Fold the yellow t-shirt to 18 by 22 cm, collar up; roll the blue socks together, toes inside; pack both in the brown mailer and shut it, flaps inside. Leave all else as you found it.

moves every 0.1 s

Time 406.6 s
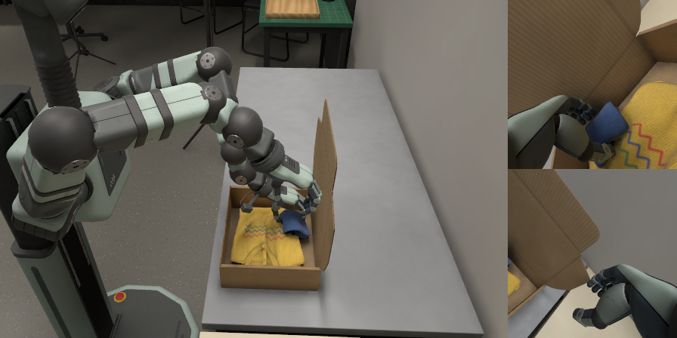C539 R519642404500600500600500496040t512513604i518565605m503566605r490566602e433584374 L526710461521598499402521505058t513496604i518425606m503425605r489425602e474617503

L495481501t500501500i500499500m500499500r500499500
L494479502i500502500
L493479505500500502500m500502500
L491478509500500503500r500501500e493486516
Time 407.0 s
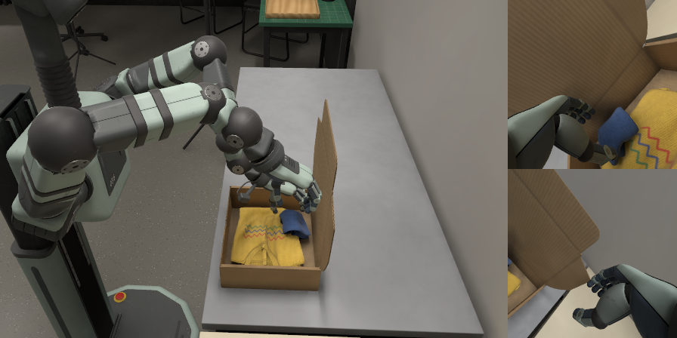C539 R519642404500600500600500496040t512513604i518565605m503566605r490566602e433584374 L524702462520598499402520505060t513497604i518424606m503424605r489424602e471610506

L489477512500500503500t500498500m500501500r500502500
L488477514500500503500t500495500i500504500m500505500r500505500
L488478514500500503500
L488479514500500503500i500504500
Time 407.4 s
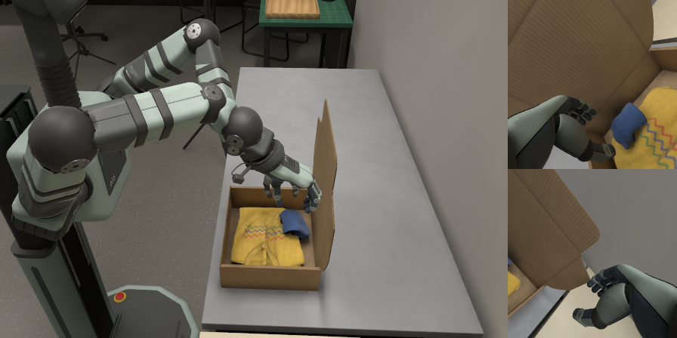C539 R519642404500600500600500496040t512513604i518565605m503566605r490566602e433584374 L520693467516599499401516505055t513494604i518427606m503427605r489427602e466603514

L488480513500500503500t500495500m500501500
L488481513500500503500t500499500
L488482513500500503500
L489483512500500503500
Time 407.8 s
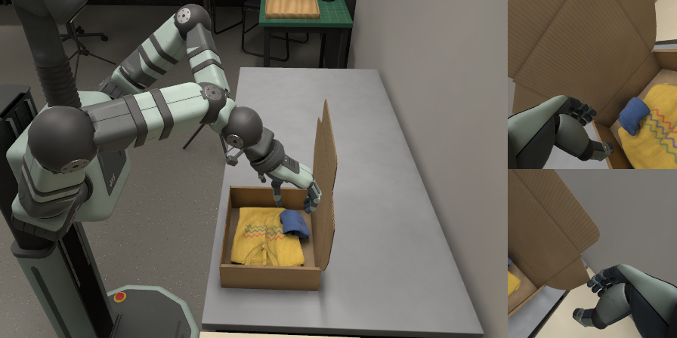C539 R519642404500600500600500496040t512513604i518565605m503566605r490566602e433584374 L515685472512599500401512505049t513491605i517429606m504429605r489429602e460597522

L490485511
L491487510500500502500
L492490508500500502500
L495494505
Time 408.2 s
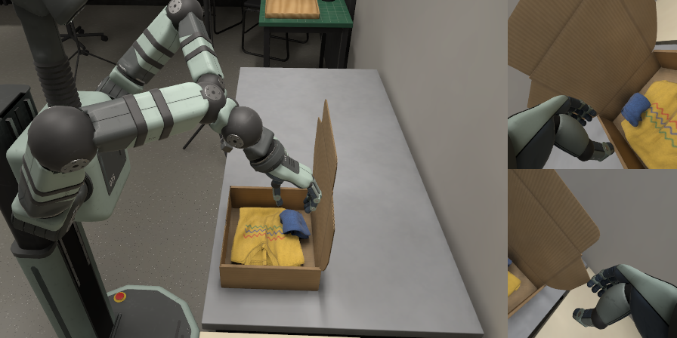C539 R519642404500600500600500496040t512513604i518565605m503566605r490566602e433584374 L510679477509600499400509505050t513491604i517429606m504429605r489429602e455594527

hold
hold
hold
hold
L497501497500500501500t500498500i500501500m500502500r500502500
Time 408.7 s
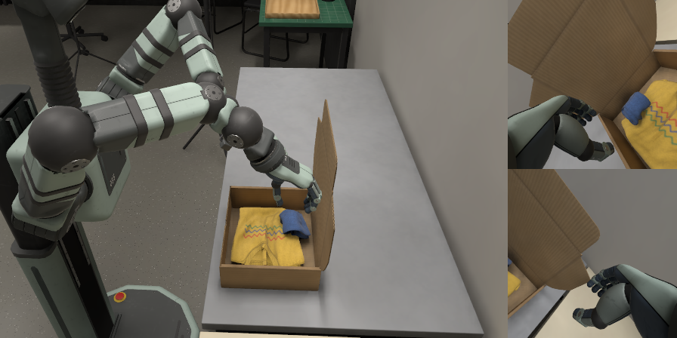C539 R519642404500600500600500496040t512513604i518565605m503566605r490566602e433584374 L510678478508600500400508505050t513491604i517429606m504429605r489429602e455593528

L495503494500500503500t500495500i500505500m500505500r500505500
L494505491501500504500t500492500i500508500m500509500r500508500
L493506489501500505500t500489500i500510500m500511500r500510500
L492507487500500506500t500489500i500511500m500511500r500511500
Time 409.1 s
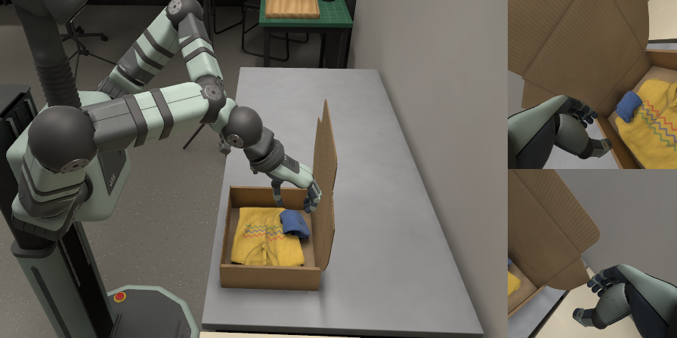C539 R519642404500600499600500496040t512513604i518565605m503566605r490566602e433584374 L508680475504600500400504505038t513486605i517435606m504435606r489435602e456593524

L492508486500500507500t500490500i500506500m500506500r500510500
L491510485500500507500t500497500i500506500m500506500r500505500
L490511483500500508500t500496500i500505500r500504500
L490512482500500509500t500498499i500504499m500502499
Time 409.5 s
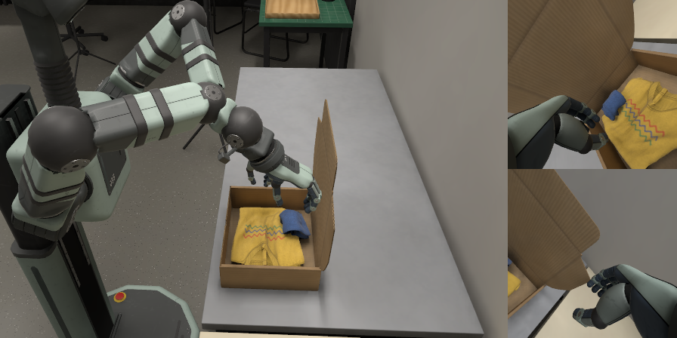C539 R519642404500600500600500496040t512513604i518565605m503566605r490566602e433584374 L505684468493600501400493505020t513477605i517444606m504445606r489445602e459595518

L490513482501500509500t500499500i500502500m500501500
L490514481501500509500t500499500i500501500m500501500e512512483
L490514481500500509500t500496499i500503499m500502499r500504500
L489515480500500509500t500499500i500502500m500501500r500502500
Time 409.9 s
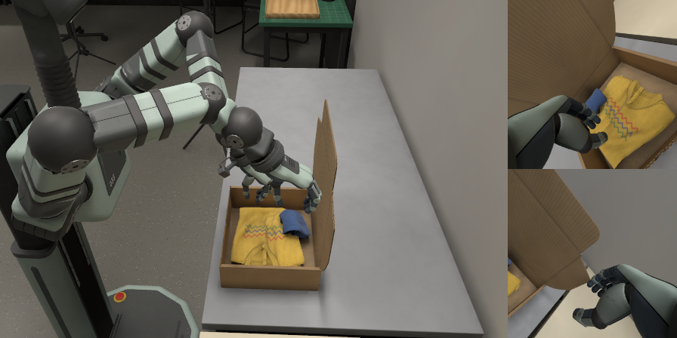C539 R519642404500600500600500495040t512513604i518565605m503566605r490566602e433584374 L499691459477597502403477505014t513474604i517448605m504447605r489447602e464599510

L488516479500500508500t500497500i500504500m500504500r500505500
L488517478500500508500t500497501r500506500
L489517478500500508500i500505500m500505500
L489517479500500508500t500495500i500505500m500505500r500506500
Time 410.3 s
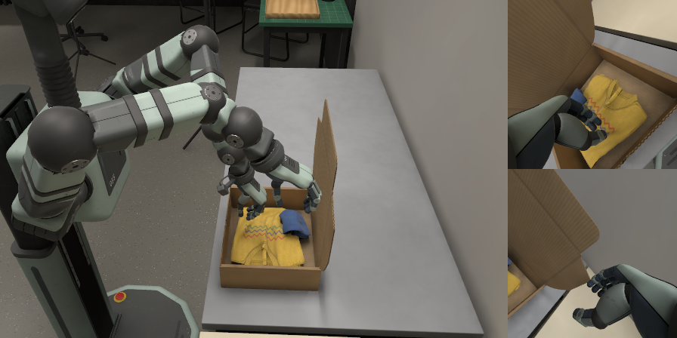C539 R519642404500600500600500495040t512513604i518565605m503566605r490566602e433584374 L494699449465594502406465504007t513471605i517452605m504451605r489454603e467605501

L490518481500500507500t500494500i500505500m500505500
L492518485500500507500t500494500i500505500m500505500
L494518489500500507500t500495500m500504500
L495519494500500505500t500495498i500504499m500502499
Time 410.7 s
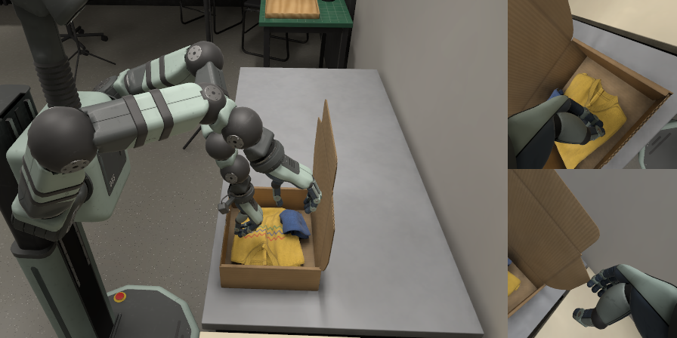C539 R519642404500600500600500496040t512513604i518565605m503566605r490566602e433584374 L491707442455589503411455504000t513466605i518456606m504457605r489457603e470611494

L496519497500500503500t500491497i500507498m500503499
L497519498500500502500t500493497i500505498
L498518499t501495499
L498517500500500501500t501495499
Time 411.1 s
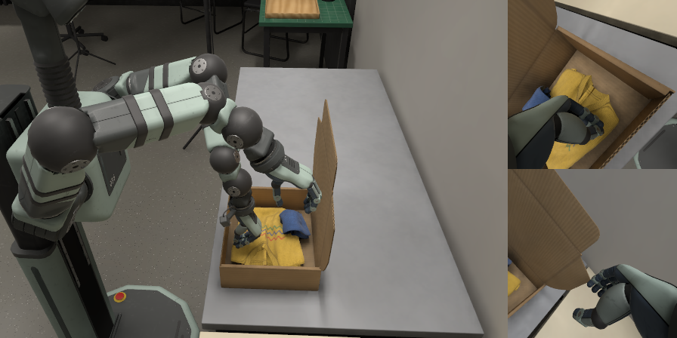C539 R519642404500600500600500496040t512513604i518565605m503566605r490566602e433584374 L490715441451587503413451504000t512464604i518457606m504458605r489457602e472618491

L498515500
L499513501500500501500t501495499i499503499m500501500
L499510501t500496499
L499505501t501495498i499505498r500504500
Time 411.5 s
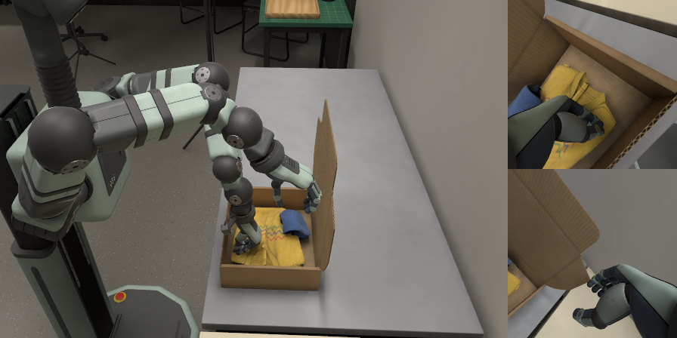C539 R519642404500600500600500496040t512513604i518565605m503566605r490566602e433584374 L490721440450587503414450504000t512464605i518457606m503458605r489457602e474622489

Lt501491497i499508498m500502499
Lt501487495i499509497m500503498
hold
Li499509496m500504498
hold
